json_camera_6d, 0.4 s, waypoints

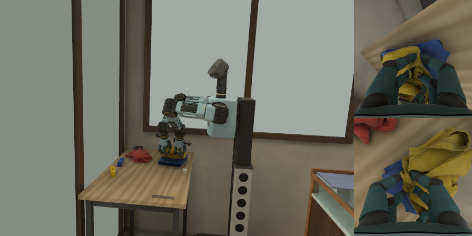R -81 249 1983, 4 86 51, 68 -40 62, 1, tips 19 -19 129, 19 -2 129, -19 6 132, -19 -10 132. L 25 258 1957, 5 85 52, -53 46 -71, 0, tips 18 17 129, 19 1 130, -19 -3 131, -19 8 132. Base. Camera 1450, 4 -99 -16
{"right": {"position": [-0.081, 0.249, 1.983], "rotation": [-0.734, -0.321, 0.598, 0.677, -0.403, 0.615], "gripper": 0.001, "thumb": [0.019, -0.019, 0.129], "index": [0.019, -0.002, 0.129], "middle": [-0.019, 0.006, 0.132], "ring": [-0.019, -0.010, 0.132]}, "left": {"position": [0.025, 0.258, 1.957], "rotation": [0.845, 0.242, -0.478, -0.533, 0.459, -0.711], "gripper": 0.000, "thumb": [0.018, 0.017, 0.129], "index": [0.019, 0.001, 0.130], "middle": [-0.019, -0.003, 0.131], "ring": [-0.019, 0.008, 0.132]}, "base": [0.000, 0.000, 0.000]}

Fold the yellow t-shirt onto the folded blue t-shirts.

{"right": {"position": [-0.084, 0.263, 1.971], "rotation": [-0.749, -0.295, 0.593, 0.662, -0.377, 0.648], "gripper": 0.000, "thumb": [0.018, 0.002, 0.119], "index": [0.019, -0.032, 0.104], "middle": [-0.019, -0.031, 0.103], "ring": [-0.019, 0.029, 0.104]}, "left": {"position": [0.021, 0.271, 1.947], "rotation": [0.850, 0.225, -0.477, -0.526, 0.424, -0.737], "gripper": 0.000, "thumb": [0.019, -0.006, 0.119], "index": [0.019, 0.032, 0.103], "middle": [-0.019, 0.032, 0.103], "ring": [-0.019, -0.030, 0.103]}, "base": [0.000, 0.000, 0.000]}
